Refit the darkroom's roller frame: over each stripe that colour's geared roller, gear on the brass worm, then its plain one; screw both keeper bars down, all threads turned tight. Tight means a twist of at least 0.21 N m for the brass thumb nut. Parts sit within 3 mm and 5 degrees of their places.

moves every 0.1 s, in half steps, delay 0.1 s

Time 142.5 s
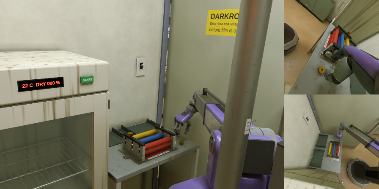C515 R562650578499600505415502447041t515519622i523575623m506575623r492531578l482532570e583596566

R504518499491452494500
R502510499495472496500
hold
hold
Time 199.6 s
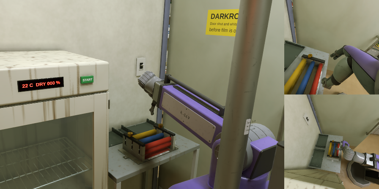C515 R525605543493595529590493543075t515502622i524592622m506593623r491531579l482532570e519564492

done
